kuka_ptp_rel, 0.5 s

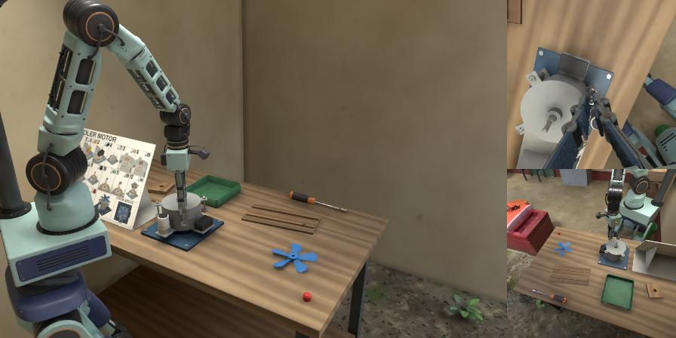R joints 40 17 50 134 -22 37 -123, 361 28 144, 0 0 -100, -53 -85 0, 9. Torso joints 393. Base. Camera -111 -1040 742, 52 76 -39, 82 -57 0

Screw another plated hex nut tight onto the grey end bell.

PTP_REL {A1 -1.91, A2 1.69, A3 -1.87, A4 0.47, A5 -2.52, A6 -1.66, A7 2.28}
GRIP(7.2)
